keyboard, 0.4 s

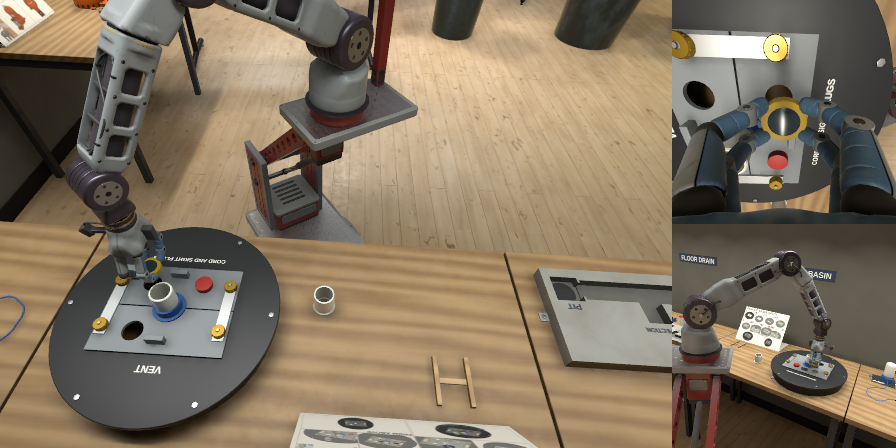R -396 709 484, 0 100 0, 0 0 100, 30, tips 19 -22 146, 18 23 146, -18 23 146, -18 -23 146. Base. Camera 836, 2 75 66, 100 -3 0

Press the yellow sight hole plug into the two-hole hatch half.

> a6 f10 s4 e2 x15
